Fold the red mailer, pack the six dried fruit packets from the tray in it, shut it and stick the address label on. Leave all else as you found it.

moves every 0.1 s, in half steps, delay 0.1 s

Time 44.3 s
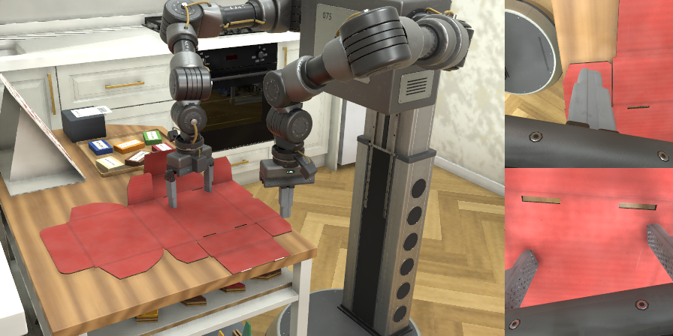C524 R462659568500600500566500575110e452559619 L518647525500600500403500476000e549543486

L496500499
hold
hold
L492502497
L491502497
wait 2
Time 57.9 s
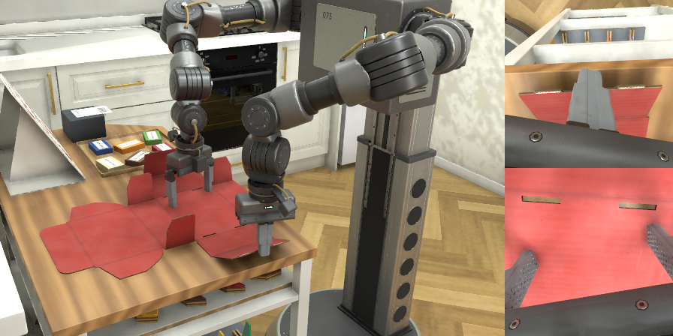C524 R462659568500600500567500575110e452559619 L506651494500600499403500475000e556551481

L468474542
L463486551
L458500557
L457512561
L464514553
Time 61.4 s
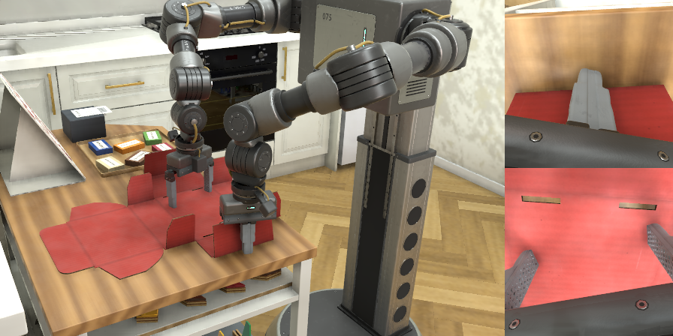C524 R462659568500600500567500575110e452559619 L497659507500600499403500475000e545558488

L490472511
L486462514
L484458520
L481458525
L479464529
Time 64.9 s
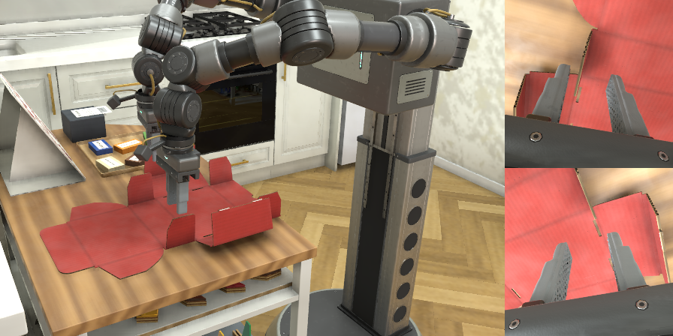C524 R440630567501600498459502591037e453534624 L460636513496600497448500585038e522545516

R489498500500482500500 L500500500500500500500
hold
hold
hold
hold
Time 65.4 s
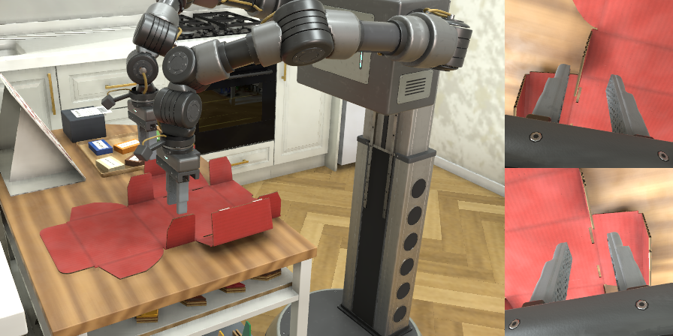C524 R437629567501600498446503584037e453534623 L460636513496600497448500585038e522545516

hold
R502500501 L502500501
R503498503 L504498501
L504496501
R504498501
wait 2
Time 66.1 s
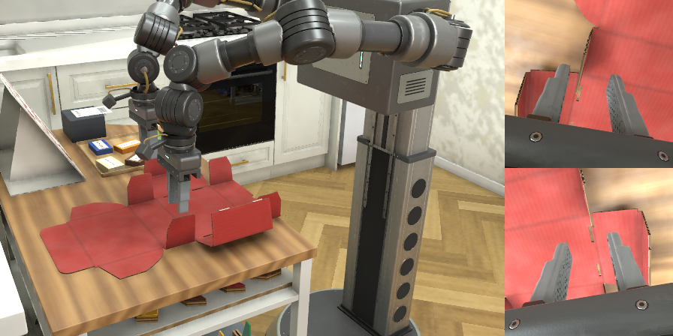C524 R437629567501600498446503584037e453534624 L461636513496600497448500585038e523544516

hold
L501536498
L499568497500500500497
L497584497
L493570495e490564509
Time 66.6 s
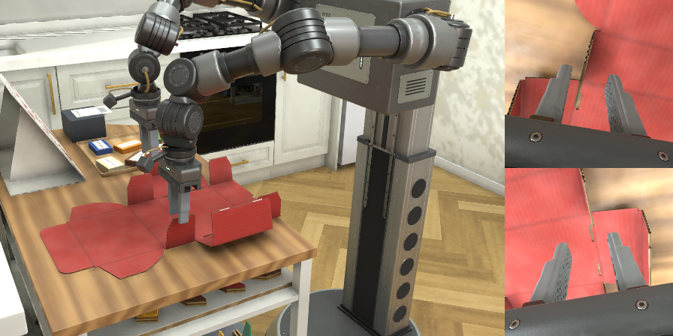C524 R438629567501600498446503584037e453534624 L461644513496600497447500585035e522549516

L496556499e495558509
L500542500
L500524500
hold
hold
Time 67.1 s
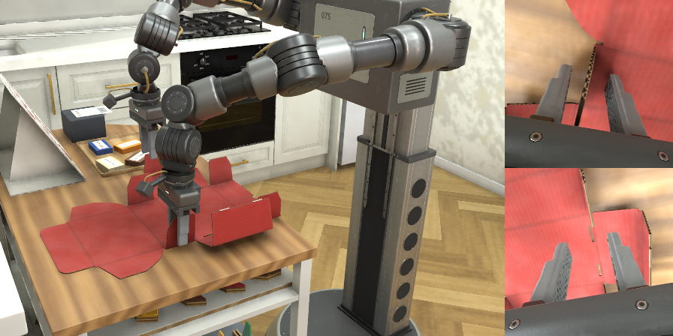C524 R438629567501600498446503584037e453534624 L460655512496600497448500585035e520561519

L500500500500500500465
hold
hold
hold
hold
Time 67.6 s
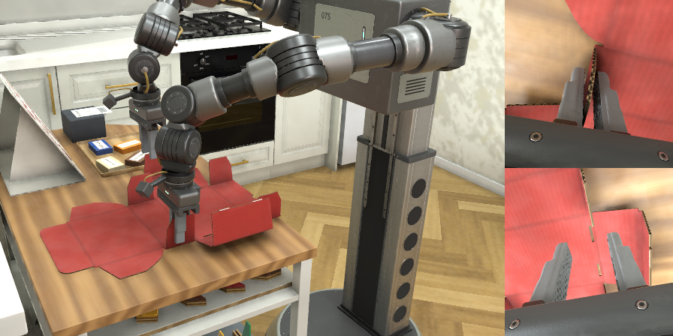C524 R438629567501600498446503584037e453534624 L460655512496600497448500585004e520561519

hold
L502500501499500502500
L504496501490500511500
L503490503480500521500
L505488504472500526500
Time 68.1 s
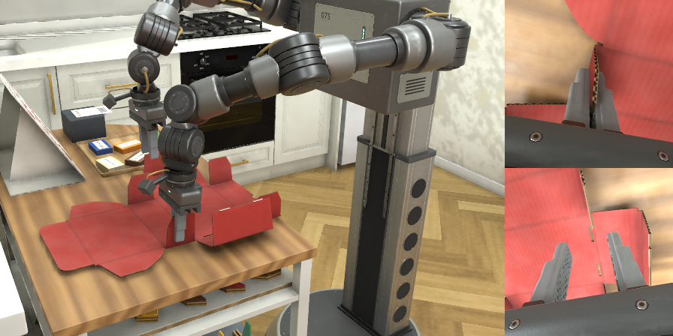C524 R437629567501600498446503584037e453534624 L460655512492599493447502585002e521560517

L504488506470498525500
L504488506468496525500
L504488506467496527500
L506490506469496527500
L508490507473498529500
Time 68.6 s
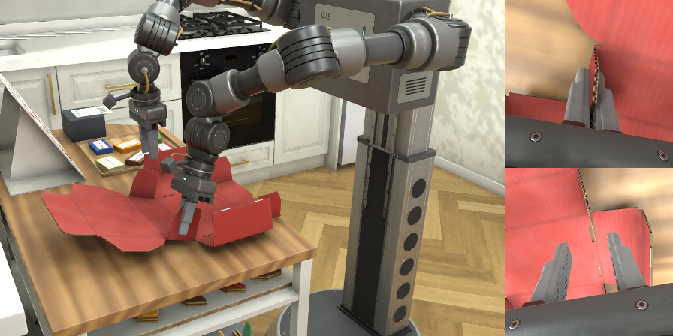C524 R438629567501600498446503584037e453534624 L461651514472590468444512582002e525555511

L509492505476498532500
R500506500 L509492503478500532500
R501538498 L511494504478500532500
R501572498 L509496505480500531500
R501588498 L505498504486500521500e496526505
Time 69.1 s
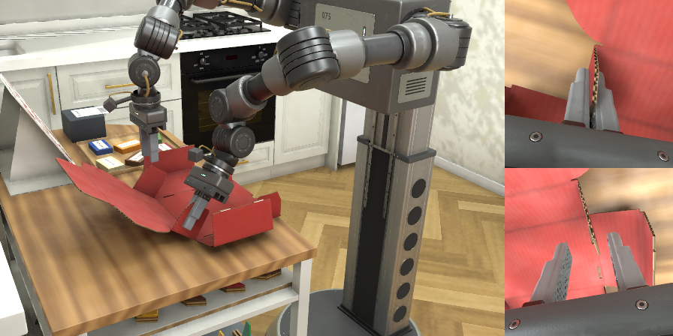C524 R438633567501600498446503584037e453535624 L464649515451573452440512579002e524556511

R499578497e492568493 L501500503
R501564498
R503548499
R502526501
hold
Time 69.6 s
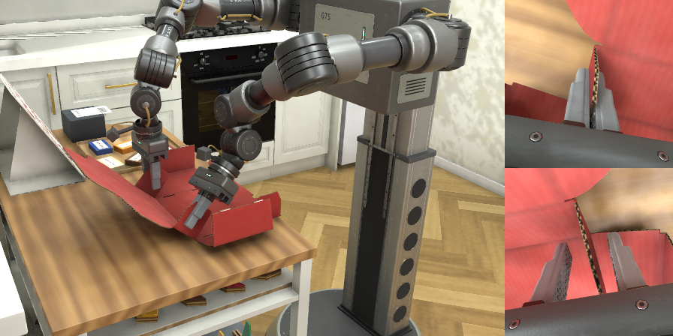C524 R438650566502600498446503584037e452550621 L464649516447568449439511578002e524558512

hold
R500500500500500500463
hold
hold
hold
hold
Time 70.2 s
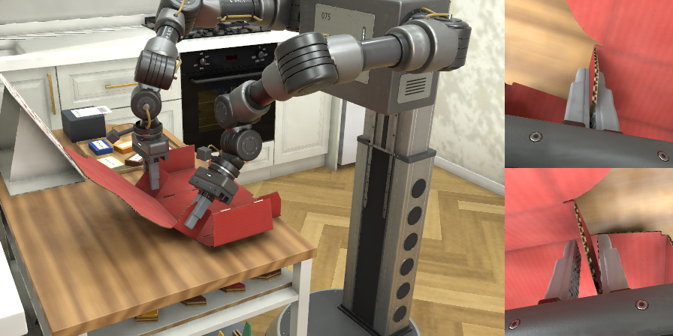C524 R438650566501600498446503584011e452550621 L464649516447568449439511578002e524558512

hold
hold
hold
L500502500499500502526
hold
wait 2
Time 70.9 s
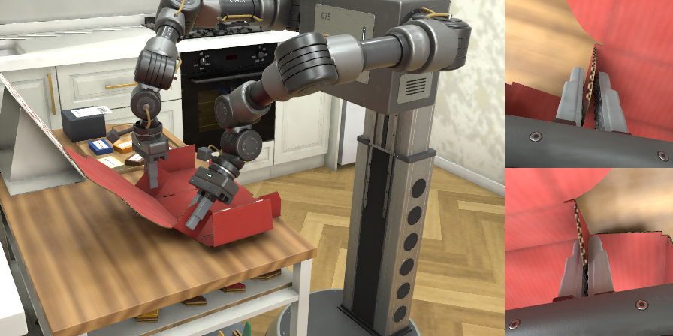C524 R438650567502600498446503584002e452550621 L464649516447568449439511579019e524559512

hold
hold
L508478507
L521442518504496501500
L532424524512488502503e497432508
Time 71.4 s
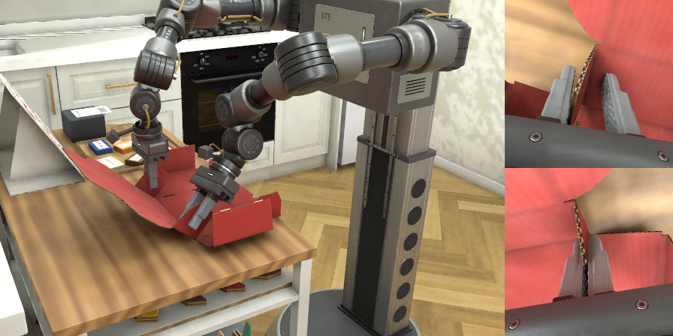C524 R438650567502600498446503584002e452550621 L465647516447568449439511578028e524558512

L535436521521478501500e502426507
L531460515527472501505e504436506
L528478512530470500500e508446501
L524486511532468501500e511462493
L525488509529470502500e517476481
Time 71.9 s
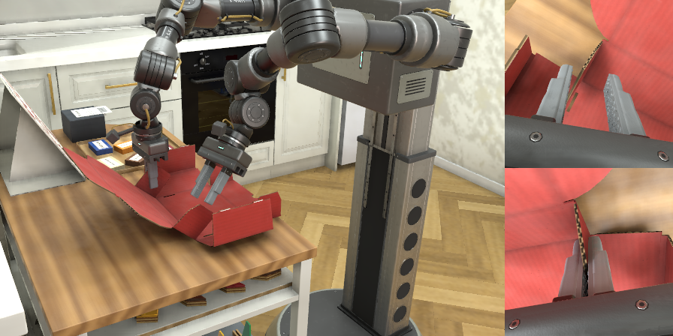C524 R438650567502600498446503584002e452551621 L473635521455576454425496566033e525543512

L524490511531470502504
L525490509529470502500
L522490510531470502500
L522490510529470502500
R502502501499504510500 L520492509530470500504
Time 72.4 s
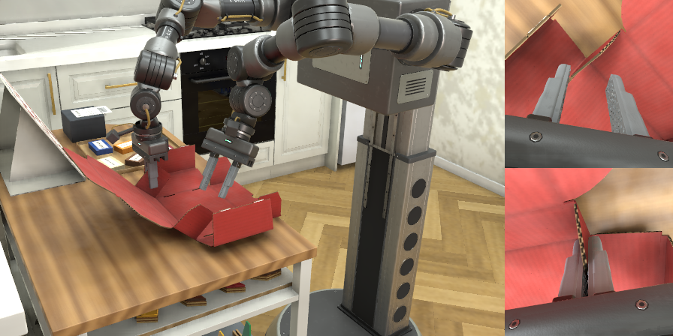C524 R438650567502600498446503584002e452550621 L478632523464586464411480541037e530539507

R506500502496510522500 L518492509530468500500
R508500501494514534500 L516494508528468499503
R510502501491514537500 L515496505526468499500
R512502502491514537500 L511498504525468496500
R511502504490514535500 L508502503525466494500
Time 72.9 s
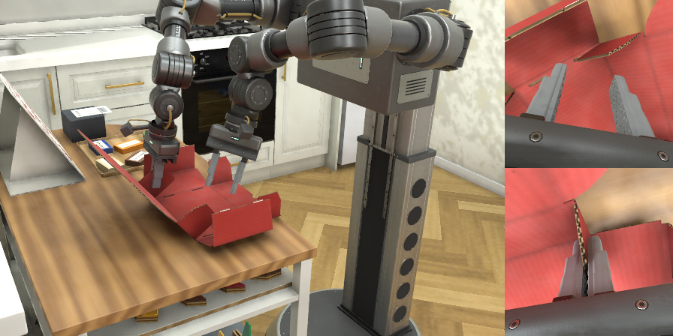C524 R440650567480598495454495589002e451549622 L483631525472593477404474510044e535539500

R509504503488512534500 L506504502522464491504
R508504503484506533500 L503506499520464490500e501508496
R509504505483502530500 L499508497519464490500
R509506505483500530500 L497512497517464487500e493498508
R507504505485500524500e503520491 L494514498518464485504e488494515
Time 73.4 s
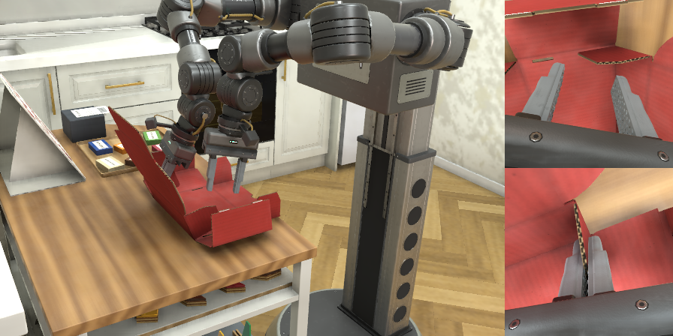C524 R442650568455588486462495592002e453549619 L483632525485598488404483476048e537542497

L493512495518466485500
R502502501 L493516495515468486500
L494526498513472488500
L496532499509480493500
L498530499
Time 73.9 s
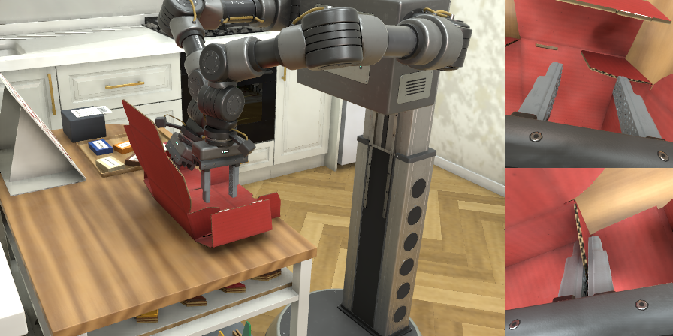C524 R443651568448583481462497592002e453552618 L482637524499600499413499450052e534544500

R500502500499498502526 L500522500
L502510501500500500500
L500506500500500500503
R498500499500500500500 L500506500501500498500
L501506498501500498503
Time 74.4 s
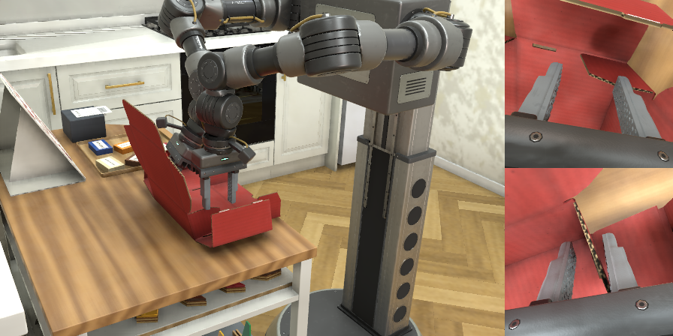C524 R443651568447583481461497592028e453552618 L482640524499600500415499448054e533548500

L503506499
R506480502503498492500
R517444506505492479500
R538422520508488471504 L502506501
R561430537508486471500
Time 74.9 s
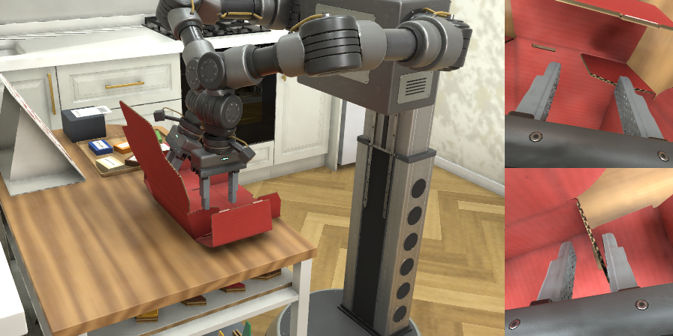C524 R445644569455587481458498591028e452548621 L482640524499600500415499448055e533547500

R579454553509488474505
R591474562508490477500e491464533
R594488565507492481500e495474521
R596492566506492483500e497482514
R584500557505494485500e497492508
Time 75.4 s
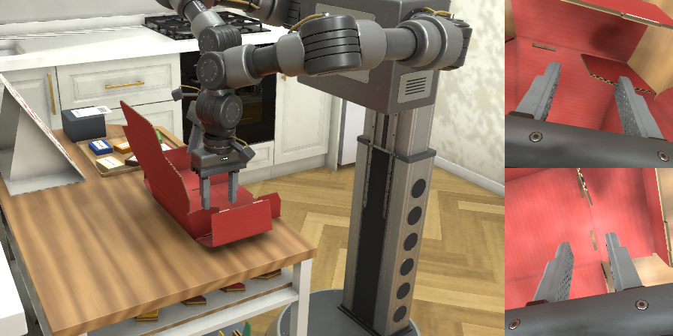C524 R465635583474595483450502587033e449536631 L482640524499600500415499448055e533547500

R561512543504496489500e498506499
R536520525503498492503e500514494
hold
hold
R500500500
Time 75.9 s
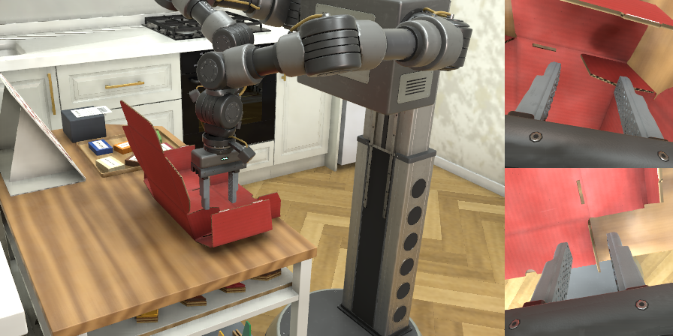C524 R476637590480597484448503585036e448537631 L482640524499600500415499448055e533547500

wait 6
R499502497
hold
hold
hold
R498532499494500511497
R498562499488502521500
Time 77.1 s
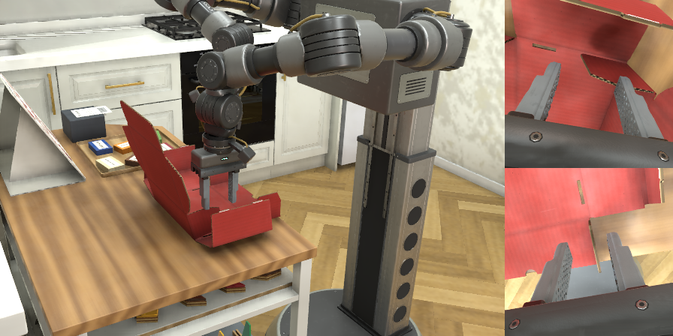C524 R476638590481597484448504585036e448537631 L482640524499600500415499448055e533547500

R501576498485500524500
R499566496486500523500
R501554496487500519500
R501540498490500516500
R498522499
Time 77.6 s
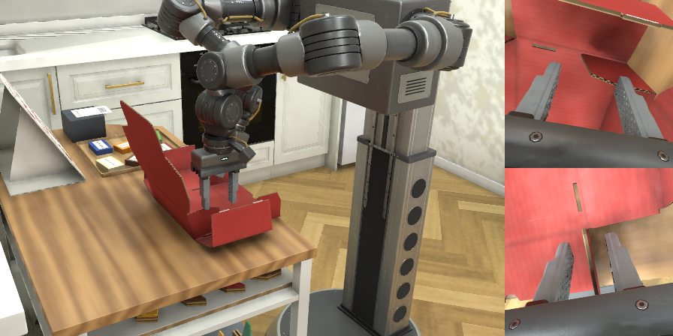C524 R476652590464590475448504585033e453553618 L482640524499600500415499448055e533547500

R498510499
hold
R500502500500500500467
R500500500
hold
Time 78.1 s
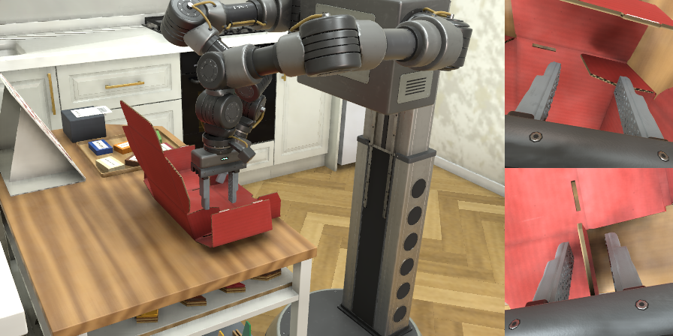C524 R476655590461588472448503585033e455556615 L482640524499600499415499447055e533547500

hold
hold
hold
R500500500503500499500
R498500499512500491500
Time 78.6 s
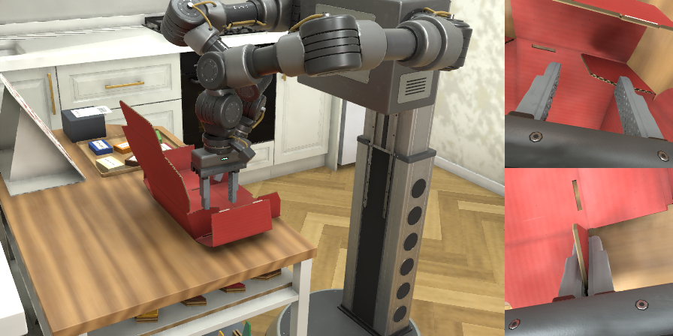C524 R476655590461588473448503585002e455556615 L482640524499600500415499448055e533547500

R496498499521500482500
R494496498528500476500
R495496496530498475500e483472530
R495496496530498475500
R496496494531498473500
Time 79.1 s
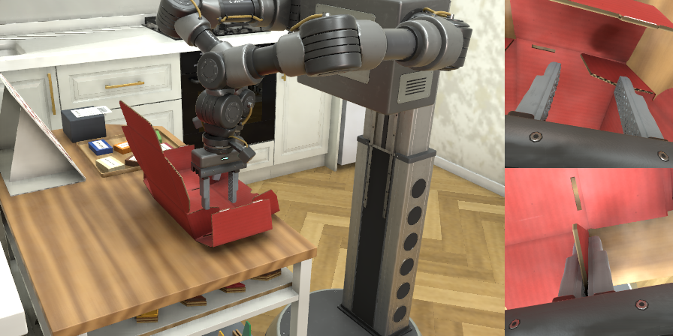C524 R475654589475596491447495584002e451552621 L482640524499600499415499447055e533547500

R494496494529496472500
R494498494529496472500
R493498495526496473500
R493498495525498471500
R493498495521500469500
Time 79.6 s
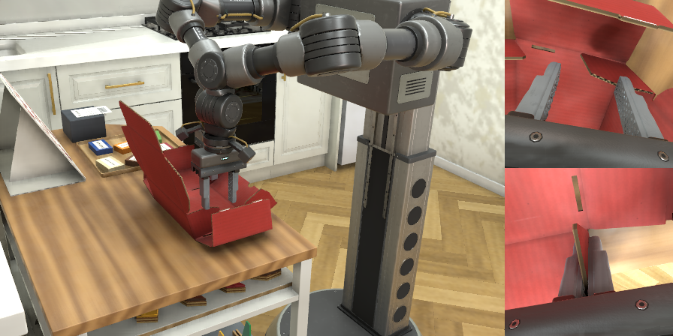C524 R474653588498599514441487580002e451550622 L482640524499600499415499447055e533547500

R493500495520500469500
R493500495520502469500
R493500495520502469500
R493500495520502469500
R493500495519500471526
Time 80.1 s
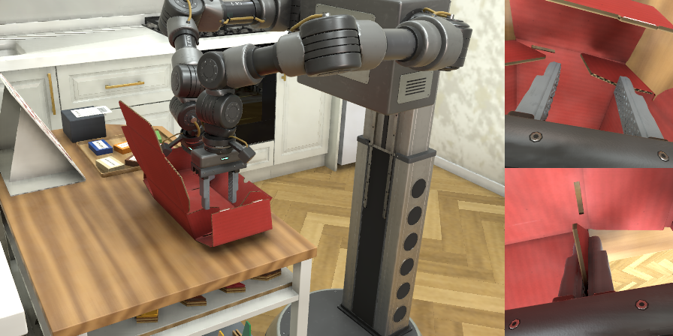C524 R472653587524592531438490578002e453553618 L482640524499600499415499447055e533547500

R495500496511500481500
R499500497505502491500
hold
R500502500499500502500
R503502503492500512500
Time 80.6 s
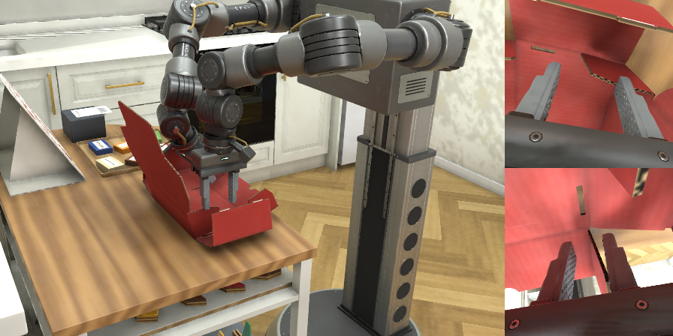C524 R471653587534587537437492578028e457557612 L482640524499600499415499447055e533547500

R507502505482502521500
R509500505475504527500
R509500505475506529500
R507500505475506529500
R507500505475504529500e482478534
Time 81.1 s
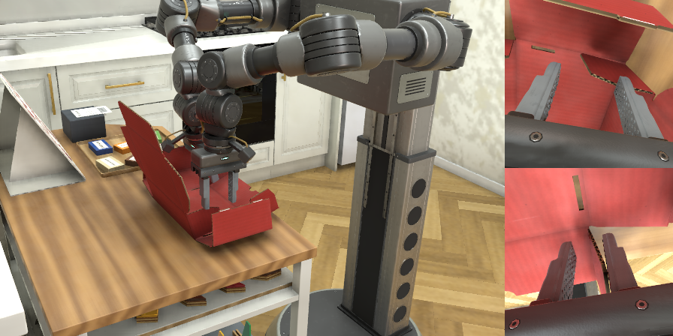C524 R473653588517596521441492580028e450554622 L482640524499600499415499447055e533547500

R509498505475504529500e490480522
R509498505475504529500e492488516
R509498505475504529500
R508498507475504529500
R508496507475504529500
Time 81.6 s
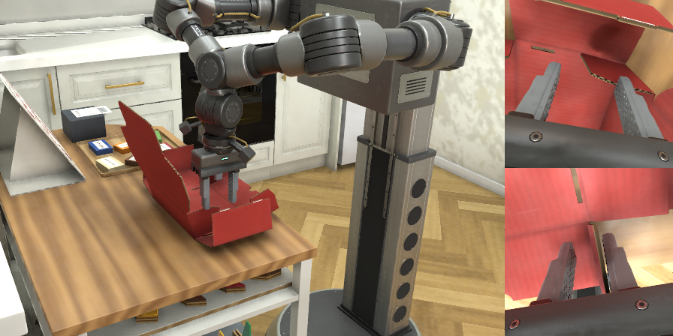C524 R475653589492600500445496584028e448551628 L482640524499600500415499448055e533547500

R509496505475504529500
R507494505477502530500
R509496505477504530500
R509494505475504529500e558496414
R509494505476504525500e582488393
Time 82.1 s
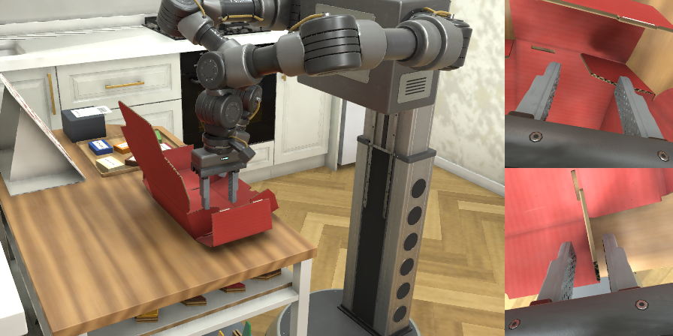C524 R478651591467592480449501586028e452551620 L482640524499600499415499447055e533547500

R506494502485502518500e566484422
hold
hold
R496502501500500500472
hold
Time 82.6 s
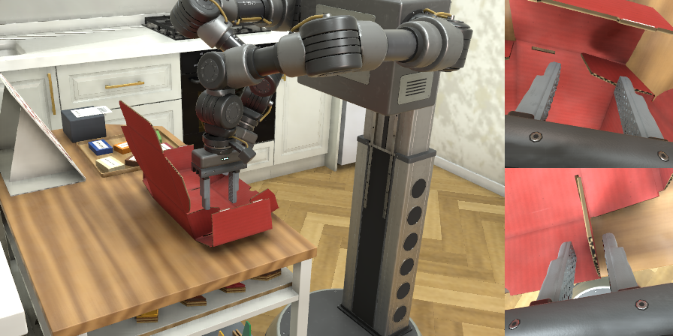C524 R479650591458586472449503586028e463549606 L482640524499600500415499447055e533548500

hold
hold
R500500500
hold
hold
hold
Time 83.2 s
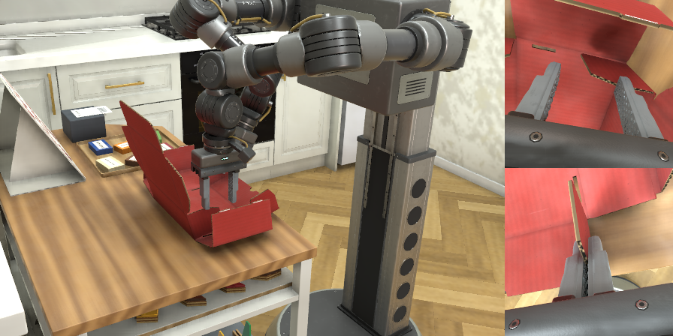C524 R479651591458586472449503586002e463549606 L482640524499600500415499447055e533548500

R494498498512498491500
R491494495524496481500
R489492494528494474500
R488492492526494473500
R488494492526492473500
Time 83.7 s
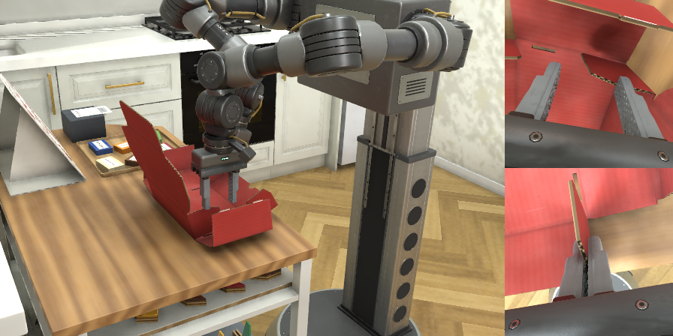C524 R477649591470594484446497584002e455546616 L482640524499600499415499447055e533548500

R488494492526492473500
R489494490526492473500 L500508500
R489496490525492473500e493492513 L502508501
R487496489523492470500 L502508501
R487498489520494469500
